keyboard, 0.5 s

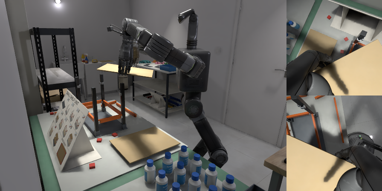R -108 174 1277, -30 59 -75, 7 80 60, 96, tips 15 -12 123, 21 107 124, 4 106 125, -12 106 122, -28 104 102. L -123 167 1109, -17 77 62, 7 -62 78, 96, tips 15 12 123, 21 -106 124, 4 -107 125, -12 -107 121, -28 -103 103. Base. Camera 598, 0 30 95, 100 0 0

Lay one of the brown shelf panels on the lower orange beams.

R> index -1 1 -1 ring -1 1 0 little 0 -4 2 L> x7 index -1 0 0 B 1 -1 -11.6
